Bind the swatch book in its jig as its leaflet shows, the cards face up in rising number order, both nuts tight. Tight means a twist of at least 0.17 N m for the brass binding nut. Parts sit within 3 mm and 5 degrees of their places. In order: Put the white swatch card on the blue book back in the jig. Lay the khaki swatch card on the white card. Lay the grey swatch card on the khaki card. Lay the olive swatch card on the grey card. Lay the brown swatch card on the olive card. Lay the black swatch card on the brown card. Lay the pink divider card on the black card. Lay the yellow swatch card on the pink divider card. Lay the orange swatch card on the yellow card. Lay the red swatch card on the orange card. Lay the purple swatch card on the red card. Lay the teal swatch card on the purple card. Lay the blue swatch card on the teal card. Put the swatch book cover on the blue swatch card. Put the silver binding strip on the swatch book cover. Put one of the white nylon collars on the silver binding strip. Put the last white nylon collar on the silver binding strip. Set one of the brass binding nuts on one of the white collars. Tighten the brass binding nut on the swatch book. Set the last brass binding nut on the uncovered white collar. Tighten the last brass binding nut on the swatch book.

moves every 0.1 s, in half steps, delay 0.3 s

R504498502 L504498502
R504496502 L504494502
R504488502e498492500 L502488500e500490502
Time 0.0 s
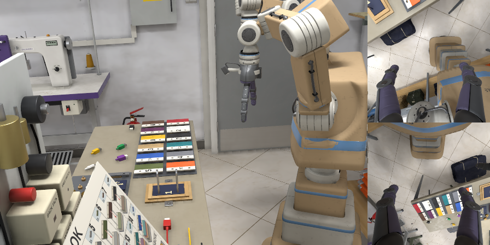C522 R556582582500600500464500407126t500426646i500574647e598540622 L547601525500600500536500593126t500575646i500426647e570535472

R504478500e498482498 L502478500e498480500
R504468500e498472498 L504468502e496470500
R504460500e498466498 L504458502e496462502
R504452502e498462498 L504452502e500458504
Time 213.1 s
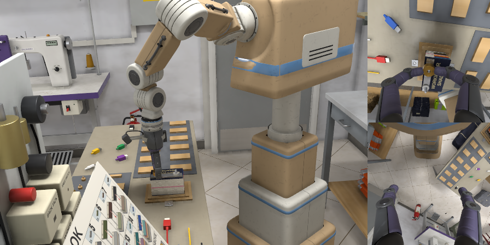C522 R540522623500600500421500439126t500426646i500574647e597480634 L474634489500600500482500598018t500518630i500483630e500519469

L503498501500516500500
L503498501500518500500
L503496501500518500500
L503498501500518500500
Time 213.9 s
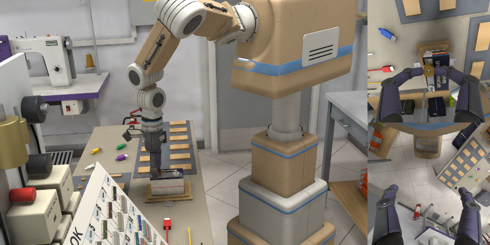C522 R540522623500600500421500439126t500426646i500574647e597480634 L474634489500600500506500600018t500518630i500483630e499519469

L503498501500518500500
L503498501500518500500
L503496501500518500500
L503496501500518500500
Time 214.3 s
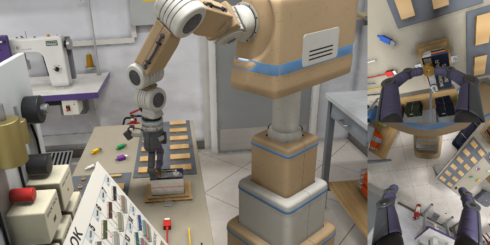C522 R540522623500600500421500439126t500426646i500574647e597480634 L474634489500600500518500598018t500518630i500483630e499518470

L503498501502518499500
L503498501503518501500
L503498501501518502500e500504500
L503498501500518500500
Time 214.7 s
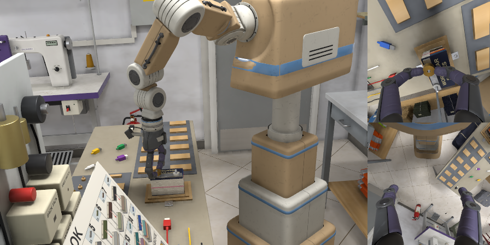C522 R540522623500600500421500439126t500426646i500574647e597480634 L474634489500600500530500595018t500518630i500483631e498518470

L503498501500518500500
L503498501500516500500
L503498501500512500500
hold
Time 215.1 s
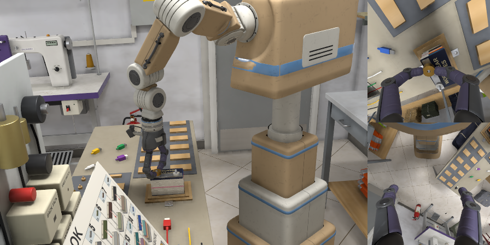C522 R540522623500600500421500439126t500426646i500574647e597481634 L474634489500600500541500591018t500518630i500483631e498518470

hold
Lt500488493i500520488
Lt500496498i500508497
Lt500501500i500499500
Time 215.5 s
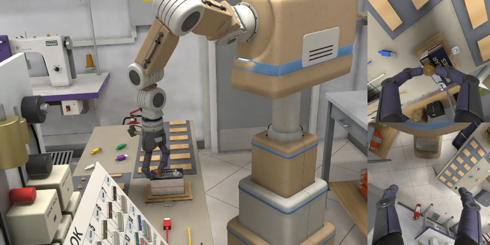C522 R540522623500600500421500439126t500426646i500574647e597481634 L474634489500600500547500588018t500518630i500483631e498517470

Lt500503500i500497500
Lt500505500i500495500
Lt500507500i500494500
Lt500504500
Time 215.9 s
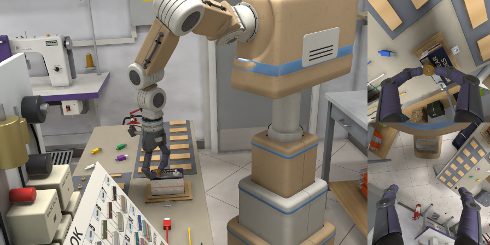C522 R540522623500600500421500439126t500426646i500574647e597481634 L475634489500600500547500588021t500519630i500482631e498517470

Li500497500
hold
Lt500499500i500500499
hold
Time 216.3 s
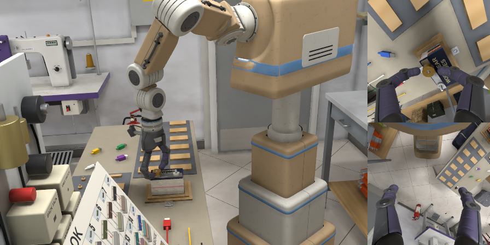C522 R540522623500600500421500439126t500426646i500574647e597481634 L474634489500600500547500588033t500525630i500476631e498517470

L502496499500496500500
L500496500500490500500
L502496499501480502500
L503496501501468502500
L503496501500438500500e506512494
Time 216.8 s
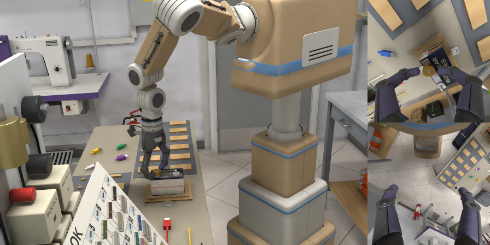C522 R540522623500600500421500439126t500426646i500574647e597481634 L474634489501600500545500589032t500524630i500476630e498517470

L503498501500408500500
L503498498500396500500
L503496498500392500500e508514493
L503496501500396500500
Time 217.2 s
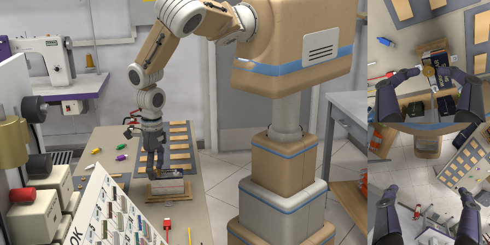C522 R540522623500600500421500439126t500426646i500574647e597481634 L474634489500600501512499599032t500524630i500476630e499518470

L503498501500394500500
L503498501500394500500e506516494
L503496501500400500500
L504496500500436500500
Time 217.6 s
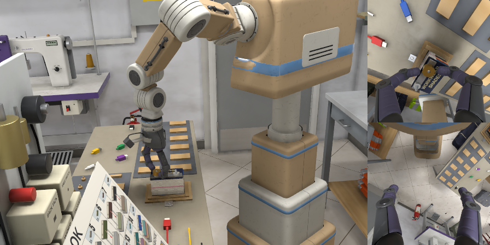C522 R540522623500600500421500439126t500426646i500574647e597480634 L474634489500600500438499578032t500524630i500476630e501520468

hold
hold
L502498499500500500500
hold
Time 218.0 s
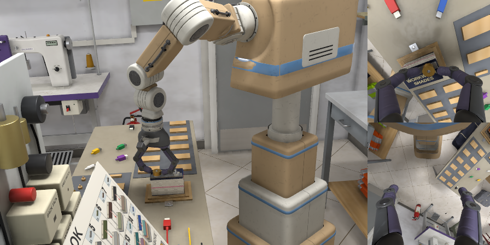C522 R540522623500600500421500439126t500426646i500574647e597480634 L474634489500600500405500531032t500524630i500476630e503522467

Lt500495500i500505500
L503496501t500489500i500511500
Lt500489500i500511500
Lt500501499i500502499
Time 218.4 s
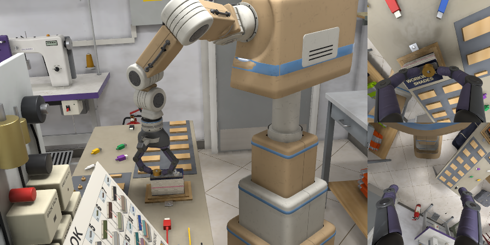C522 R540522623500600500421500439126t500426646i500574647e597480634 L474634489500600500405500531032t500524630i500476630e503522467

Lt500497496i500510494
Lt500490492i500519487
L502498499500502500500t500486491i500523485
hold
